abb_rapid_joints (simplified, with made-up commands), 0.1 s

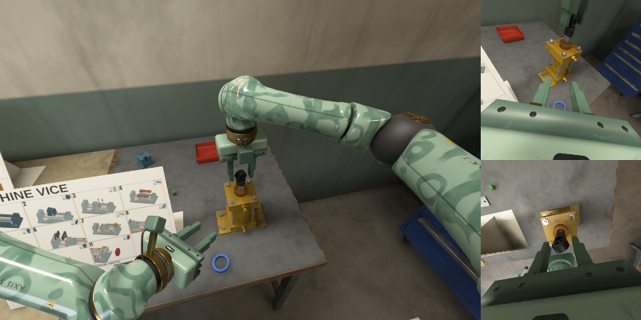R joints 82 25 -77 92 121 -120 -76, 480 -99 226, -2 1 -100, 4 -100 -1, 42. L joints 88 32 -129 136 4 -72 -57, 366 15 175, 62 -62 -49, -70 -71 0, 36. Torso joints 399. Base. Head -13 44. Camera 126 -18 621, 71 -16 -69, -22 -98 0
T_ROB_R: MoveAbsJ [81.9,25.1,-77.4,92.3,121.0,-120.4,-75.6], v10, fine, tool0;
T_ROB_R: g_MoveTo 41.9;
T_ROB_L: MoveAbsJ [87.6,31.7,-129.4,135.6,4.3,-72.3,-56.9], v10, fine, tool0;
T_ROB_L: g_MoveTo 36.2;
Set_torso [399.5];
Set_base [0.0,0.0,0.0];
Set_head [-12.7,43.5];

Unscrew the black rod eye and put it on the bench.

T_ROB_R: MoveAbsJ [84.8,25.9,-81.3,92.7,120.9,-115.7,-49.0], v200, fine, tool0;
T_ROB_L: MoveAbsJ [87.7,31.7,-129.4,135.7,4.4,-72.3,-56.9], v10, fine, tool0;
